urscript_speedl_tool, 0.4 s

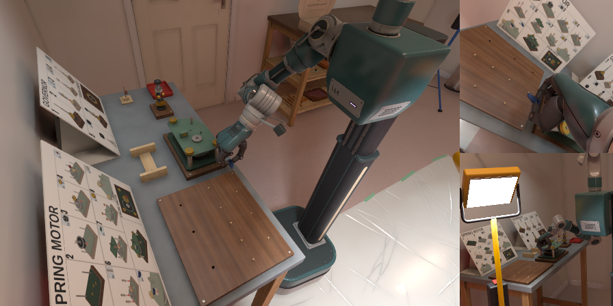R 38 576 547, -3 100 -2, -86 -3 -50, 3, tips 18 33 106, 18 58 108, 6 45 63, -10 43 56, -22 42 51. Base. Camera 671, 5 70 72, 100 -7 0

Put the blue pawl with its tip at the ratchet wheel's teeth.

speedl(in_tool([-0.158, 0.010, -0.024, -0.06, -0.01, 0.01]), a=5)
rq_move(255)
set_thumb([0.000, 0.000, 0.000])
set_index([0.000, 0.000, 0.000])
set_middle([0.000, 0.000, 0.000])
set_ring([0.000, 0.000, 0.000])
set_little([0.000, 0.000, 0.000])
set_base([0.000, 0.000, 0.000])
